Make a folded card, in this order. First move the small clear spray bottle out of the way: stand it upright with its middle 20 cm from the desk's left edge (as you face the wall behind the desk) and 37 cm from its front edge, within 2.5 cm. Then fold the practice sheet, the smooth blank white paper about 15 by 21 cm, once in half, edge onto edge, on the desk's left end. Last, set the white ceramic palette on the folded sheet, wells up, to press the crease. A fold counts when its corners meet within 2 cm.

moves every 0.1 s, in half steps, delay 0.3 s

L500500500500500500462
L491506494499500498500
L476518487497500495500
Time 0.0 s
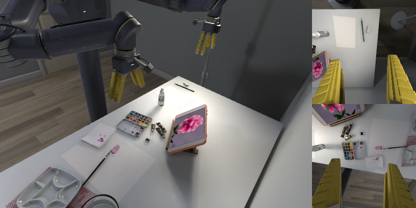C538 R477598397500600500441500419110e394550379 L573588495500600500559500580110e535542572

L457534477493500490500
L439546469488502486500
L426556461487502485500
L422560459487502485500
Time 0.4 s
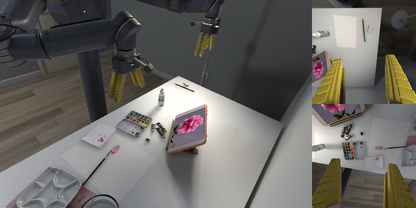C538 R477598397500600500441500419110e394550379 L570590493503600499559500580098e535543572

L420560456486502483500
L421560457486502483500e477568499
L420560459486502483500e474570491
L421560457486502483500e472568488
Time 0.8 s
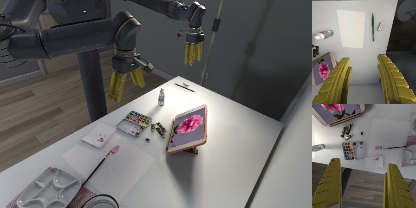C538 R477598397500600500441500419110e394550379 L555601485514599490560500580073e533554576

L420560456486502483500e469566483
L420560459486502483500
L420560459486502483500
L420560459486502483500
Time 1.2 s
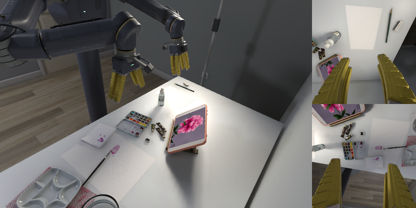C538 R477598397500600500441500419110e394550379 L539613477526594480561500579073e528567574

L422558459487502482500
L425558460489502484500
L436548464488500486500
L451546478493500490500
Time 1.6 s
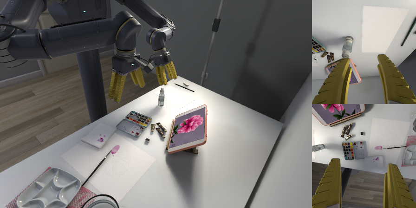C538 R477598397500600500441500419110e394550379 L522626468537588471562500578073e521581570

L474540491
L493532500505500497500
hold
hold
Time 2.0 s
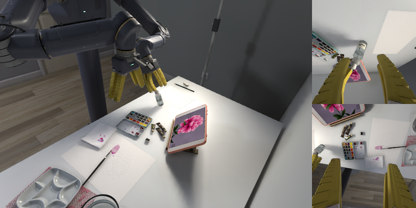C538 R477598397500600500441500419110e394550379 L509633461544581462563502578069e511592565

hold
L503498500
hold
L503498500
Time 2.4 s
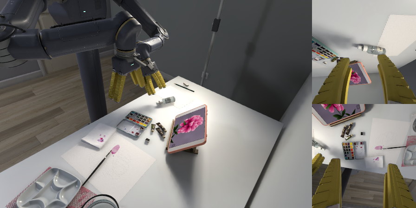C538 R477598397500600500441500419110e394550379 L509635461545582464563500578073e510593564

hold
hold
L501500502500502500493
L501500502504506499500
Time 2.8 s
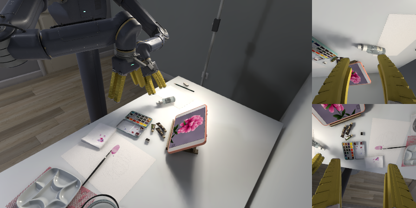C538 R477598397500600500441500419110e394550379 L510635461545582464563500578073e511593564

L502500499512512499500
L500502497518520497500
L503502498522526497500
L504502499525528497500
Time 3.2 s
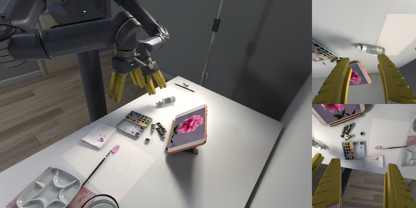C538 R477598397500600500441500419110e394550379 L510635461544583465565498576071e511592564

L503502498526528499500e519462475
L503504498526530499500
L503502498526530499500
L503502498528530498500
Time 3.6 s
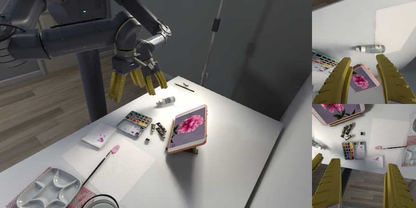C538 R477598397500600500441500419110e394550379 L511636461539587471579484560066e515585560

L503500498527530496500
L504502499525530497500
L502502499525530497500
L503502498527530496500
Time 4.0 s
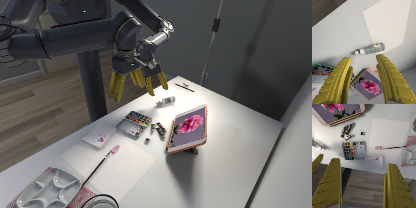C538 R477598397500600500441500419110e394550379 L511636460536591479588474540066e517580556

L503502498528528498500
L503502498526528499500
L504500499525530497500
L504502499527530496500
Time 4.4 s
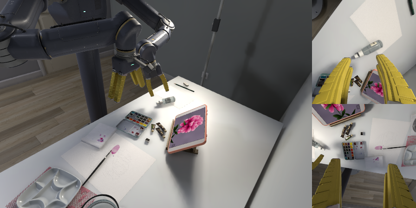C538 R477598397500600500441500419110e394550379 L512637460535593489593467515066e517575550

L503502498527530496500
L503502498527530496500
L502502499525530497500
L504502499525528497500
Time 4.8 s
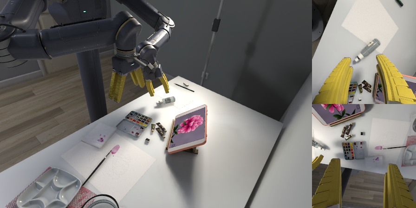C538 R477598397500600500441500419110e394550379 L513637460535593499593465489066e516571544

L505502497525528497500
L504502499528530498500
L503500498528530498500
L503502498527530496500
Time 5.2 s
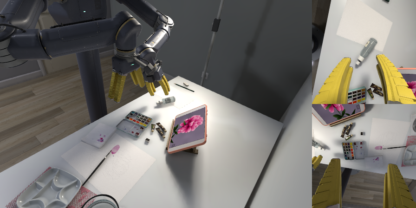C538 R477598397500600500441500419110e394550379 L513637460538592508587467463066e514569538

L503502498525530497500
L504502499525530497500
L506500498527530496500
L505502497527530496500
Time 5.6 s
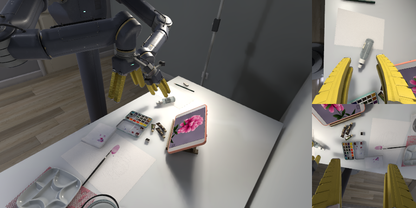C538 R477598397500600500441500419110e394550379 L514638459543589517576475440066e511567531

L505500497525530497500
L503502498525528497500
L504502499524526496500
L500502497519522496500
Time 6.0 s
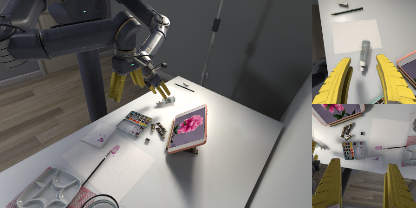C538 R477598397500600500441500419110e394550379 L515638459549584523560487421066e508566526

L502500499513516498500
L502500499507508500500
hold
hold
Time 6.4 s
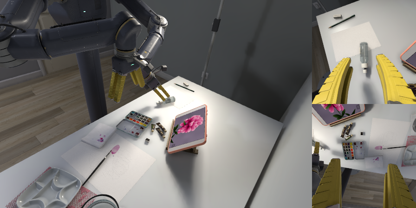C538 R477598397500600500441500419110e394550379 L516638458555579527546498411066e504566523

hold
hold
hold
L497502500
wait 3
L512516506500502500494
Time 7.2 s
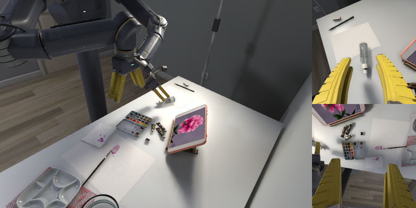C538 R477598397500600500441500419110e394550379 L516639458555579527544500410066e504566522

L524534513500502500489
L535552519
L537554518
L533546516
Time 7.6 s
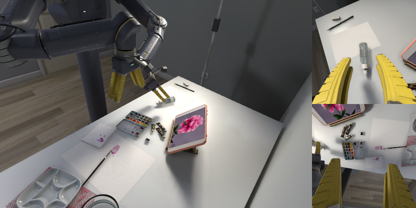C538 R477598397500600500441500419110e394550379 L517641459556579527543500410066e504567522

L522534511
L512518506
L504506502
hold
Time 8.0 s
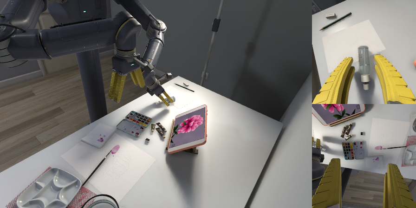C538 R477598397500600500441500419110e394550379 L524651462555579527543501410056e503573526

L499500498500502500463
hold
hold
hold
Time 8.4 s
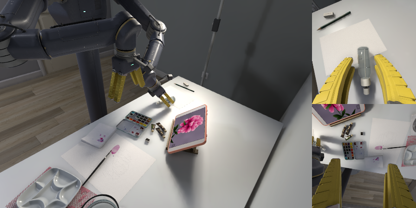C538 R477598397500600500441500419110e394550379 L525652463556579527543500410056e503574527

hold
hold
hold
hold
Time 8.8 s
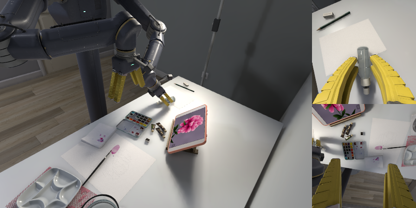C538 R477598397500600500441500419110e394550379 L525652463556579526542500409033e503574527

L501500502
L501488502
L501474502
L500456500
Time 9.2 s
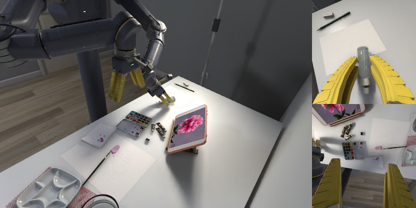C538 R477598397500600500441500419110e394550379 L525652463556579526542500409031e503574527

L500448500
L500454500
L500466500
L500482500500498500500
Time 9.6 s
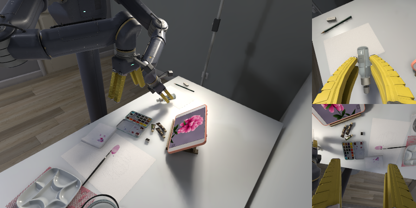C538 R477598397500600500441500419110e394550379 L525646463556579526542500409030e506571528

hold
hold
hold
L508498497494496502500
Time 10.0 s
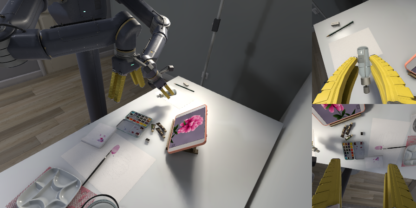C538 R477598397500600500441500419110e394550379 L525640463556579526543500410030e508567528

L517498496488492504500
L528498495480484507500
L533498494474480508500
L537498494471478511500
L540498494468478510500
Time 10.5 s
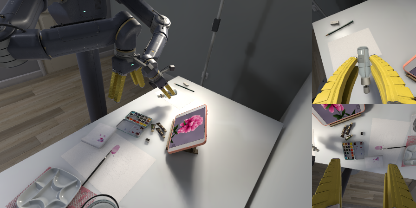C538 R477598397500600500441500419110e394550379 L526639462554580525545497411030e509567529

L540498494468476510500
L540498494470476509500
L539498492470478509500
L539498492470478509500
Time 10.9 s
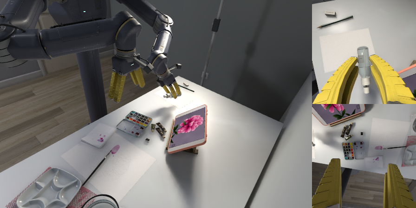C538 R477598397500600500441500419110e394550379 L534639461545588516559484421030e514567535

L539498492468476510500
R501502502500500500460 L539498492469476512500
R515508514505502497460 L541498493470478509500
R531514530510502490460 L541496493470478509500
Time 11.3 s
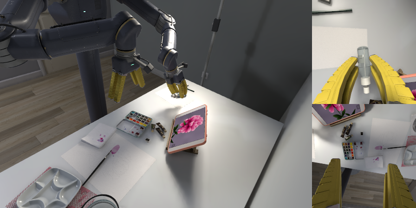C538 R477598397500600500441500419110e394550379 L542639460537593504572474436030e517568542

R549524549516504484500 L540496494470476509500
R562532564522506480500 L539496492468476510500
R572538572526508477460e524566527 L539498492470478509500
R574540575527506476460e523574533 L541498493470478509500
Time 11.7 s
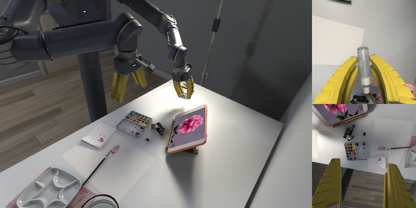C538 R480599400503600503440504420110e395552380 L550638458531595489584468456030e520569549

R576540576526506474460e524574537 L541496493470476509500
R574538575526508474460e520574539 L540496494468476510500
R576538574526508474460 L539496492468476510500
R576538574528508473460 L540496494470476509500
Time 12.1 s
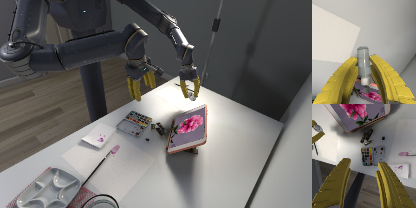C538 R494606414517596520439526425071e400564385 L558638457527593474592467478030e521572555

R576538576528508473460 L540498494470476509500
R576538576526508474500 L540498494470478509500
R574542575524506476500e525576568 L540496491470478509500
R572548572524506478500e526576575 L541496493470476509500
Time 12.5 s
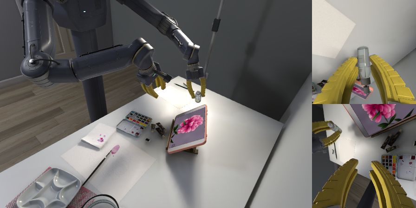C538 R510614429534587535442549436027e405578394 L566637455526587459596472501030e521575560

R569556567519506482500 L541496493470476509500
R565564562514506485500 L541496493470476509500
R556572556509504489500 L540496494470476509500
R548576547505504494500 L537500494470478509500
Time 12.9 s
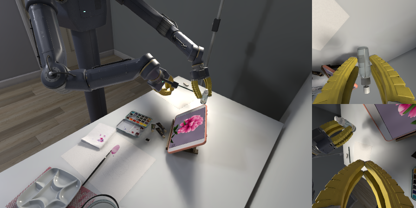C538 R525623444549573548448569449000e411593407 L575637454528579446596481522030e520578562

R537564535502502496500 L531518495476482507500
R524546524 L521540495483486504500
R511526509 L510546498491492501500
R502510503 L504538499
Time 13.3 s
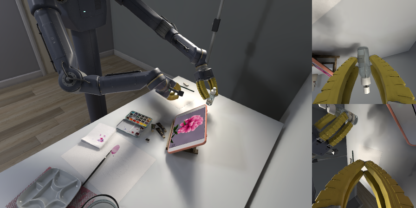C538 R536637455555565552452576456000e418603421 L583636452532569435592495540030e518582563

L500522500
hold
hold
hold
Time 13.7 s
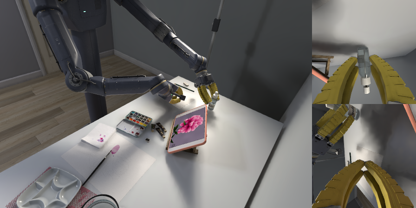C538 R540643458556564552453577456000e420605426 L586644452535564432589500546030e515585559

L500500500500500500521
hold
hold
hold
hold
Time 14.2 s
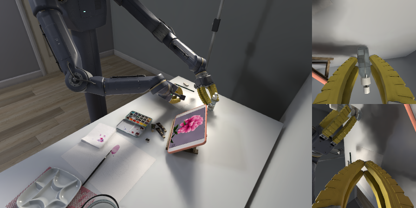C538 R540643458556564552453577456000e420605426 L586645452535564432589500546030e514585558

hold
R500504500 L500498503500500500508
R500518500 L493486515
R500532500 L484472533
